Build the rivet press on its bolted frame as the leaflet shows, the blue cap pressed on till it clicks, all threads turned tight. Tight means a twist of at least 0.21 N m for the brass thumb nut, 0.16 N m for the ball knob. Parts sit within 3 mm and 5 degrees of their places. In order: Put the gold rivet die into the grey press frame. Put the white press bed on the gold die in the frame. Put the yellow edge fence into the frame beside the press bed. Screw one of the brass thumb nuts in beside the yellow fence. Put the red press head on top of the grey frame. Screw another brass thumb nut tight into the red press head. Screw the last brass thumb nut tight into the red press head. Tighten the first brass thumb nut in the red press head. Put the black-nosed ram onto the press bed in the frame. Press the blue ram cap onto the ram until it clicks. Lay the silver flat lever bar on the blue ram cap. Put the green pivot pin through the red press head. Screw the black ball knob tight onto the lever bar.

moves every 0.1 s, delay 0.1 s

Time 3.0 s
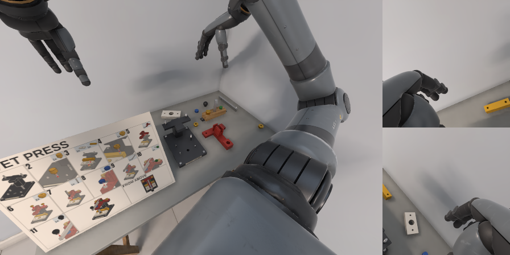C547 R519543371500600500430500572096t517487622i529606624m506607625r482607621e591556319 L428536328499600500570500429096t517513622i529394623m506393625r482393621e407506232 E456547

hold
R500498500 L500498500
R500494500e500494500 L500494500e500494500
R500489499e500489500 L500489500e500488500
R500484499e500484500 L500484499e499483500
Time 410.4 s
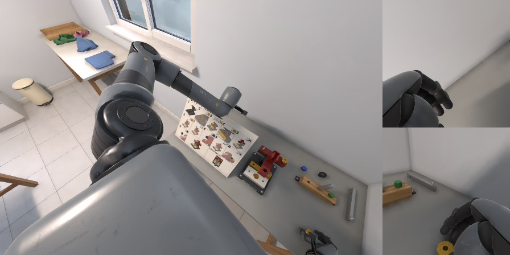C556 R630684233517584552597496475043t517517624i526576625m506578625r487541566e553609148 L549641375482598509450499414034t516479624i526428625m506427625r487460567e462555350 E550555

Ri500501500r500500501
hold
hold
R500497500
R500493501500499500500
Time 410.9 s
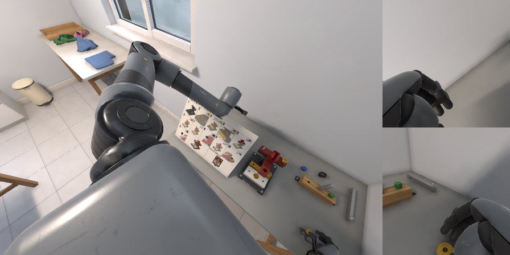C556 R630683233517584552597496475044t516517624i526577625m506577625r487541567e553609147 L549641375482598509450499414034t516479624i526428625m506427625r487460567e462555350 E550555

R500492501496496501500
R501493501492492502500
R502495501489489503500i500499500
R502496501487487503500e533481494
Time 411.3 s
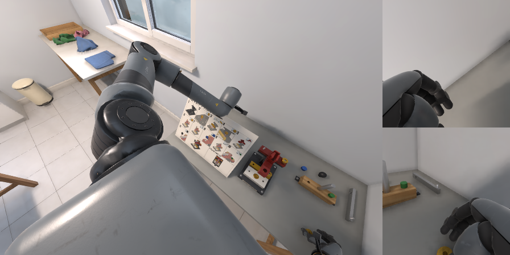C556 R630680234511588547599496483044t516517624i526577625m506577625r487541567e557606145 L549641375482598509450499414034t516479624i526428625m506427625r487460567e463555350 E550555

R501496502487487502500e533480496
R501497501487487502500e529483499
R500497501487487501500
R500497502487487500500
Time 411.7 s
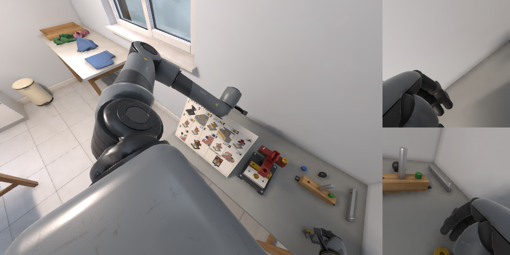C556 R630679234501595530600498504044t516517624i526576625m506577625r487541567e570598143 L549641375482598509450499414034t516479624i526428625m506427625r487460567e462555350 E550555

R501498502486488500500
R501499501486488500500
R500500501487487499500
R500502501488488498500
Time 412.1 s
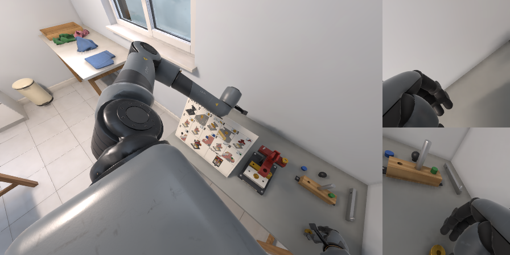C556 R630678234498599510597500523044t516517624i526576625m506577625r487541567e579594145 L549641375482598509450499414034t516479624i526428625m506427625r487460567e462555350 E550555

R500502501493493499500
R500500500
hold
R500500500500500500500
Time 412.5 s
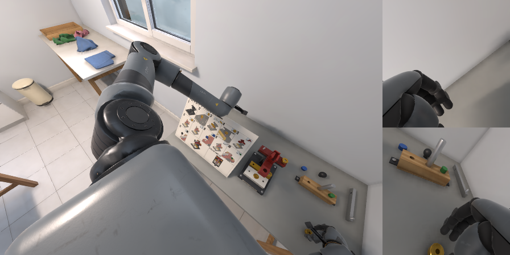C556 R630679234499600501595501532044t516517624i526576625m506577625r487541567e582592147 L549641375482598509450499414034t516479624i526428625m506427625r487460567e462555350 E550555

R500501500
R500505500e501500502
R500509500e501502504
R500510501500500499500
R501509500
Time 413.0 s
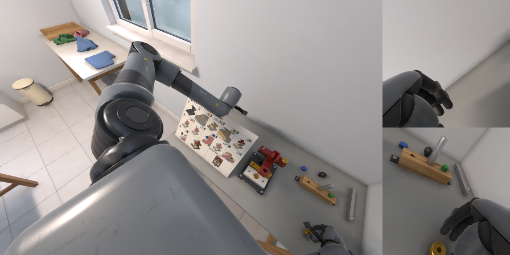C556 R630682233499600501595501532044t516517624i526576625m506577625r487541567e582594149 L549641375482598509450499414034t516479624i526428625m506427625r487460567e462555350 E550555

R500508500
R500506500t500503500i500497500m500497500
R500504500t501504499m500497499
R500503500t501517497i499492498m500492497r500500498
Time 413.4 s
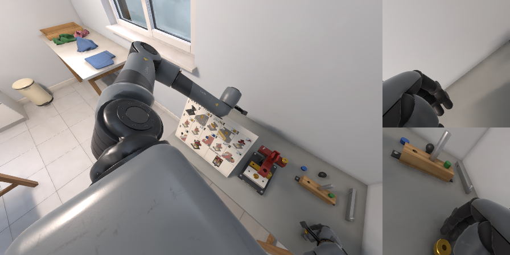C556 R630685234499600501595500532043t516517624i526576625m506577625r487541567e582595149 L549641375482598509449499414034t516479624i526428625m506427625r487460567e462555350 E550555

Rt500501500i500499500m500499500r500499500
Rt501510499i500494499m500494499r500500498
R500500500t501515496i499490498m500491498r500500497
Rt503528491i499484496m500485495r500500497
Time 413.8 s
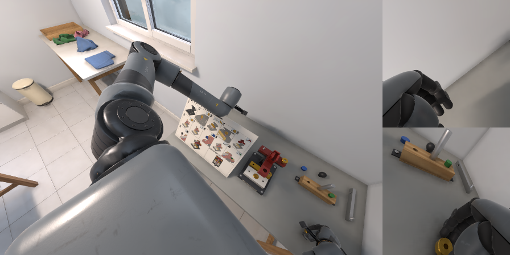C556 R630686234499600501595500532030t517525623i526571624m506572624r487540566e581595150 L549641375482598509450499414034t516479624i526428625m506427625r487460567e462555350 E550555

Rt503530488i499482495m500485495r500500497
Rr500500497
Rt504530487i498481494m500485495
Rm500484494r500500497
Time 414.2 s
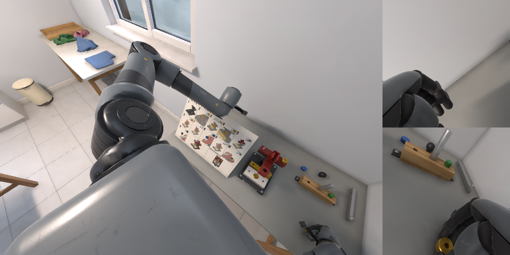C556 R630686234499600501595500532019t517531622i525566624m506566623r487540562e581596150 L549641375482598509450499414034t516479624i526428625m506427625r487460567e462555350 E550555

Rr500500497
Rt504531486
hold
R500499500r500501498
